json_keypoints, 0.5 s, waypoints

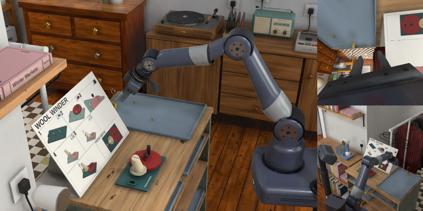R 706 -137 151, 55 -19 -81, 10 98 -16, 44. Base. Camera 389 1437 1039, 10 -86 -51, -99 -11 -1
{"arm": {"points": [639.7, -114.3, 248.0, 702.8, -169.0, 156.0, 709.3, -105.9, 145.4]}, "base": [0.0, 0.0, 0.000]}

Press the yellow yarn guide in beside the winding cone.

{"arm": {"points": [692.5, -212.4, 225.3, 732.7, -273.7, 124.9, 765.1, -218.2, 124.6]}, "base": [0.0, -0.1, 0.000]}
